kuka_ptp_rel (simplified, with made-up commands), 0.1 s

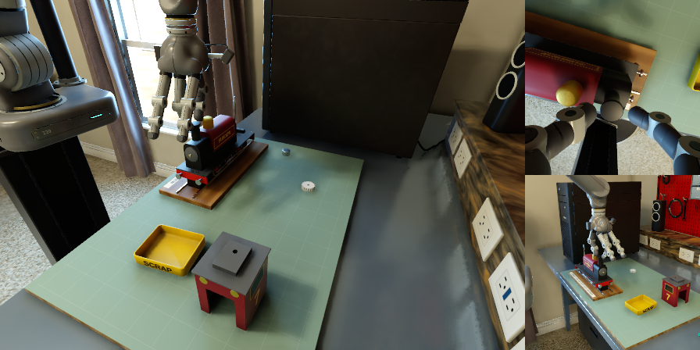R joints -24 9 -4 116 -16 64 71, 475 159 209, 0 0 -100, 37 -93 0, 35, tips 0 -30 176, 30 125 157, 0 28 178, -30 125 157. Torso joints 773. Base. Camera 938 -273 456, -44 71 -55, 84 54 2

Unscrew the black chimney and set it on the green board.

PTP_REL {A1 -0.82, A2 0.01, A3 -1.00, A4 -0.01, A5 0.35, A6 0.06, A7 10.59}
GRIP(34.9)
